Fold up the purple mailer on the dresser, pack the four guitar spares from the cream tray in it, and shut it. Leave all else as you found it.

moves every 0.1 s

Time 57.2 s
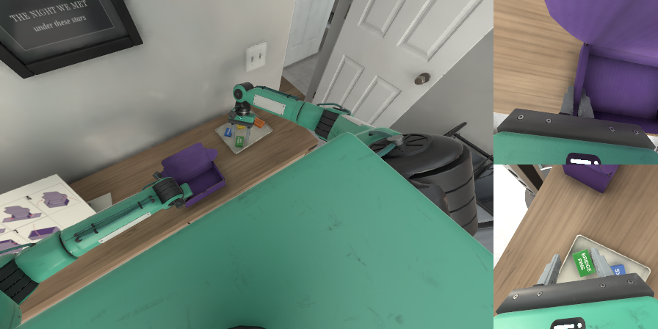C561 R491679380492591459403502523058e570615347 L431692307487597520582500557009e373614235

R499501516500482502500
R499500510500489501500
hold
hold
hold
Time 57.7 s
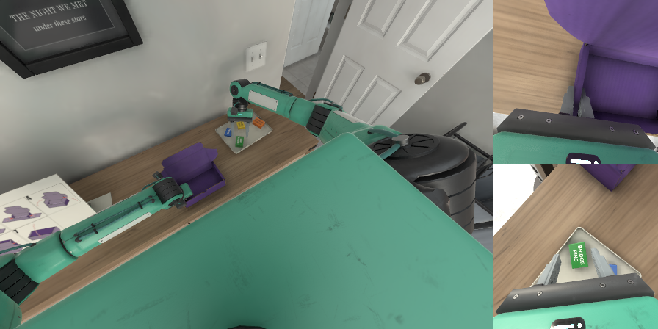C561 R491679384497591458400500506058e564613350 L431692307487597520582500557009e373615235

hold
R499507500
R498515501500501500497
R498518500
R499518500501501500497
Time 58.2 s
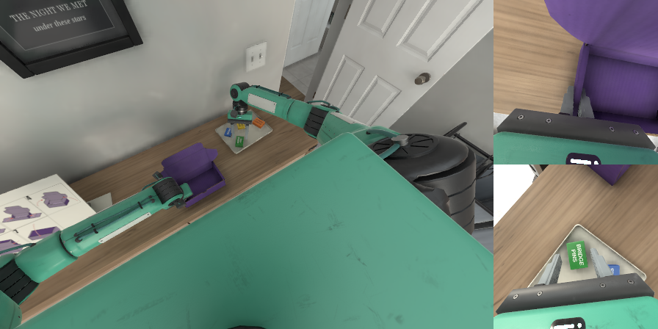C561 R490685385497590457400500507055e561615349 L431692307487597520582500557009e373614235

R500518499
R500516499500500500497
R500510499
R499504499500500500497
R500501499
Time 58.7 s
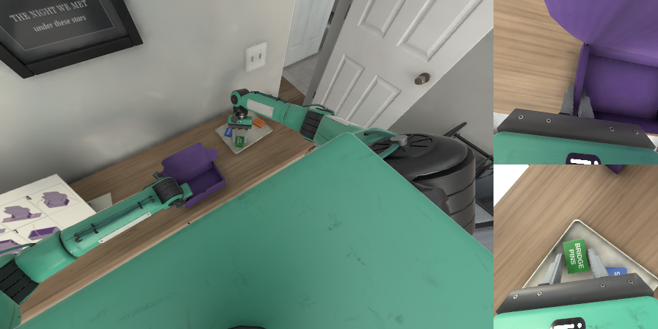C561 R490692385497590458400500508046e559617348 L431692307487597519582500557009e373614235

R500500499501500500497
hold
R500499499500500500497
hold
R500499499500500500497
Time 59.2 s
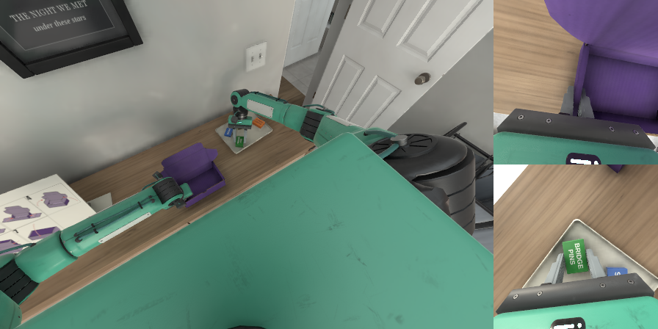C561 R490692385497591458400500508039e559617348 L431692307487597520582500557009e373614235

hold
R500499499500500500497
hold
R499498498
hold
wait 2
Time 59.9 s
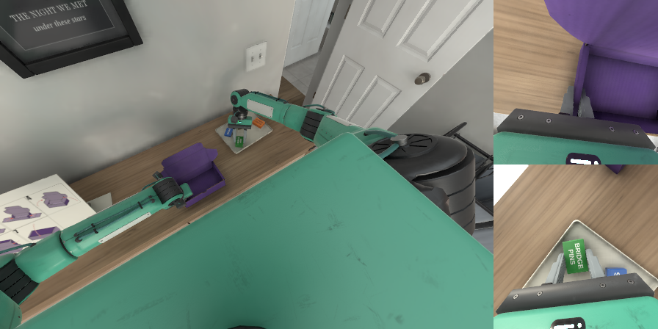C561 R490692385497591458400500508038e559617348 L431692307487597519582500557009e373614235

R500481496500501500500
R500464489500503500500
R501466476500509500500
R501479462500515500500
R501489455500518500500e537506485
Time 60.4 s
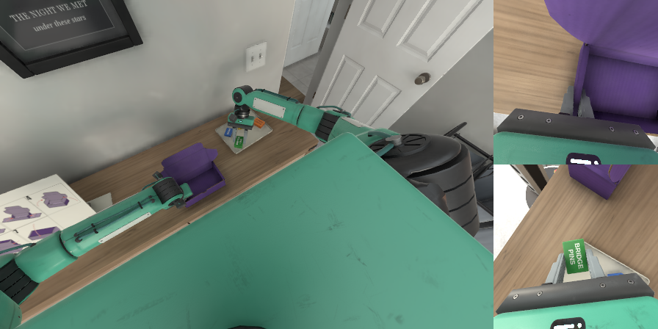C561 R490679373490591460403500523038e571617346 L431692307487597520582500557009e373614235

R500493453499519500500
R499494452499519500500
R497494453499518500500
R490495455499518500500
R482496457500519500500
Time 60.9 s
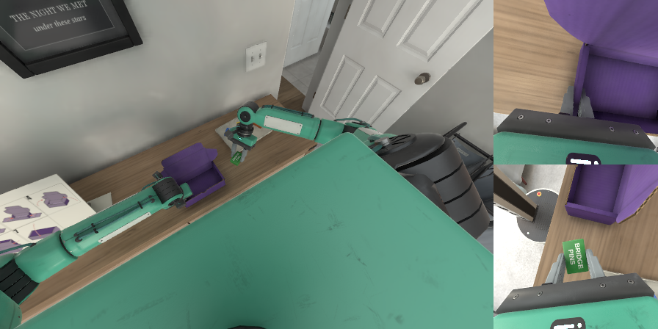C561 R488676349477591465417500555038e587620337 L431692308487597519582500557009e373614235

R472496464500519500500 L500505497
R465497469499519500500
R460498474499519500500
R459499478500517501500
R458499478500513501500
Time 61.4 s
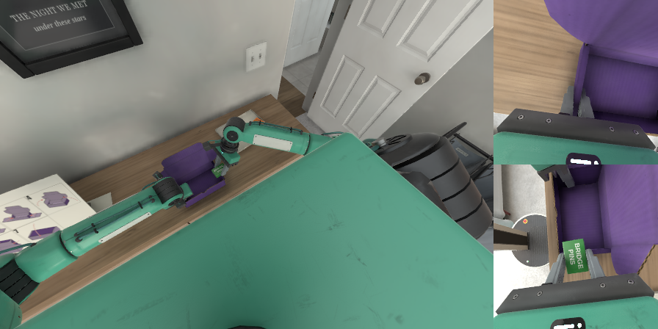C561 R469676334466591474439500580038e580629331 L431692308487597520582500557009e373615235

R459499478500507500500
R458498478500503500500
R458499478
R463507480
R468516482
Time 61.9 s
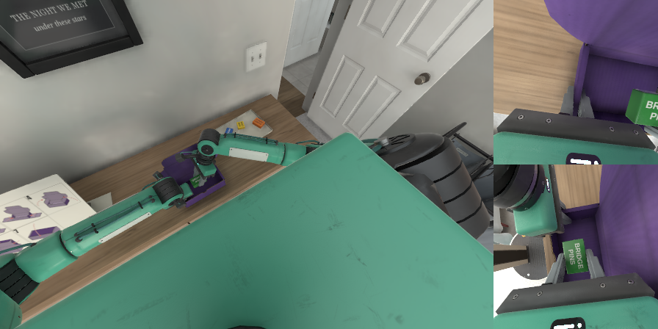C561 R448678323465591476443500582038e560637328 L431692308487597520582499557009e373615235

R479530489
R490538495
R497532498
R500519499
R501508500
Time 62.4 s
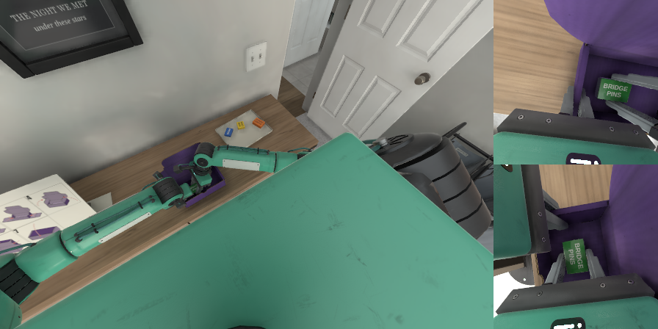C561 R443692320465590476443500582038e555640323 L431692308487597520583500556009e373615235

R501502500
hold
hold
R500500500500500500512
R501495500
R503476500
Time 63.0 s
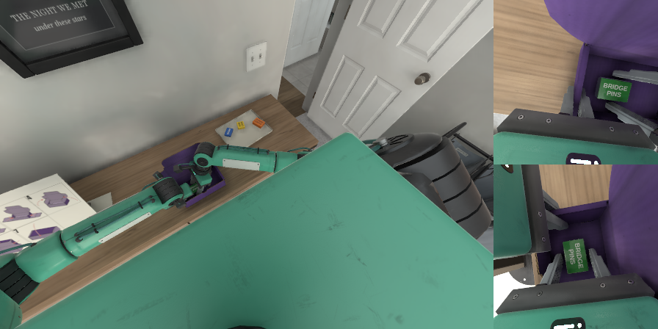C561 R443690321465591476443500582050e555640323 L431692308487597520583500556009e373615235

R508458502
R519459509e515491511
R532472515
R543485520
R547495524500500500500
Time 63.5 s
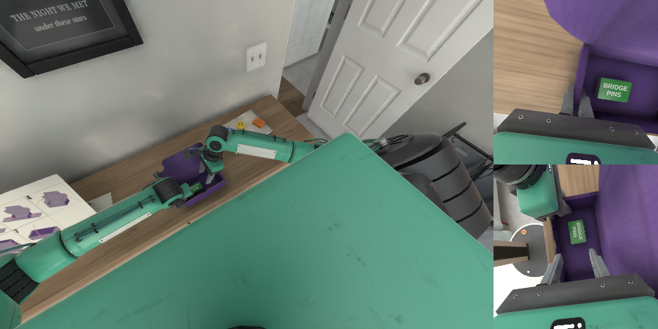C561 R458675328465591476443500582050e567635328 L431692308487597520583500556009e373615235

R548501525500499500500
R549501525500498499500
R549501525500497500500
R548501526500495500526
R544501530500494500500
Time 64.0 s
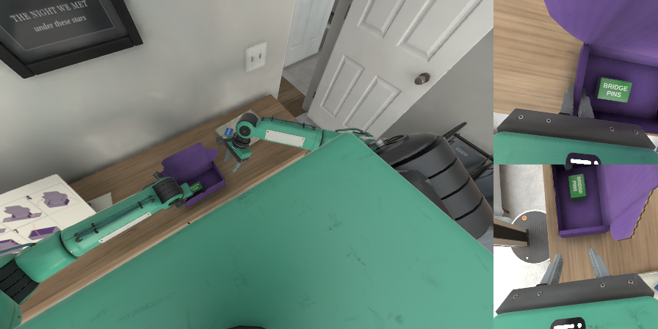C561 R483676343466591474438500579050e589625331 L431692308487597519582500557009e373615235

R539501536500495500500
R531501542500495499500 L500505497
R525501547500495499500
R520501550500495500500
R518502550500495500500
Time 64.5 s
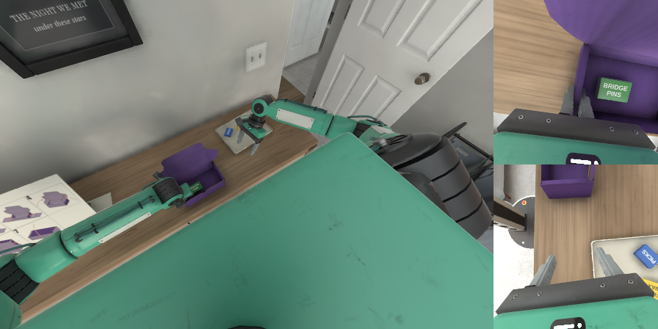C561 R498677368469590471431500572076e595616336 L431692308487597520582500557009e373615235

R517501551501495500500
R517501550501495500500
R518501550501495500500
R518502550501495499500
R518501550500495499500
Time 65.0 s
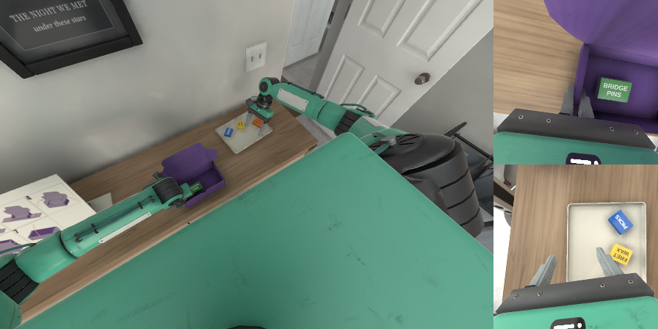C561 R507678395472590468424500565076e586613343 L431692307487597520582500557009e373615235

R517501551500495500500
R517502551501495500500
R516502547501495499500
R510500528501497499500
R503499509
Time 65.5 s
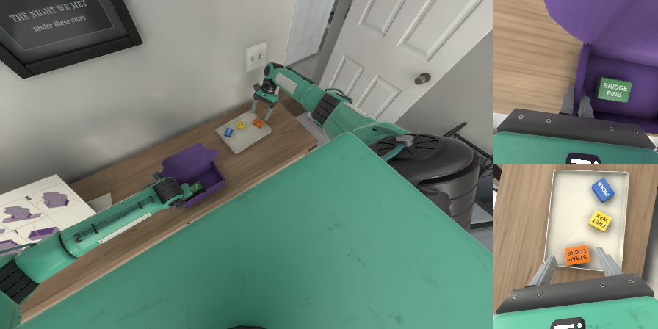C561 R515679417474590465420500559076e567607353 L431692307487597520582500557009e373615234

hold
hold
hold
hold
R499499498
hold
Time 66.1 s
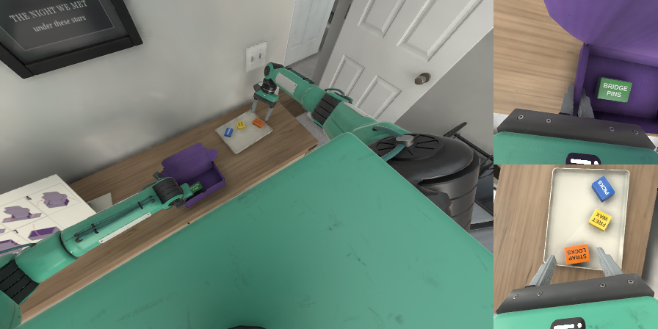C561 R515679417475591466420500560076e567607353 L431692307487597520582500557009e373615235

hold
hold
R500506499
R500514499500501500497
R499518499
